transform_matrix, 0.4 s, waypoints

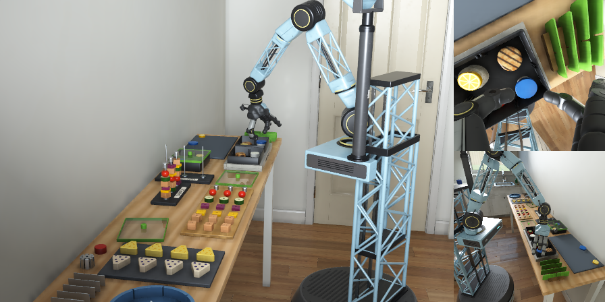R 591 -21 961, 0 -22 -98, -1 -98 22, 52, tips 0 -39 161, 30 121 161, 0 37 163, -30 124 157. Base. Camera -1099 2315 1688, 61 -75 -27, -77 -63 0
matrix: 1.000 -0.015 0.004 0.591 -0.014 -0.975 -0.221 -0.021 0.007 0.220 -0.975 0.961; gripper: 0.052; thumb: 0.000 -0.039 0.161; index: 0.030 0.121 0.161; middle: 0.000 0.037 0.163; ring: -0.030 0.124 0.157
base: 0.000 0.000 0.000

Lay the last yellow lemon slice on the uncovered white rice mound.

matrix: 0.849 0.516 0.113 0.642 0.528 -0.832 -0.169 -0.020 0.007 0.203 -0.979 0.974; thumb: 0.000 -0.039 0.160; index: 0.030 0.123 0.158; middle: 0.000 0.036 0.163; ring: -0.030 0.125 0.157
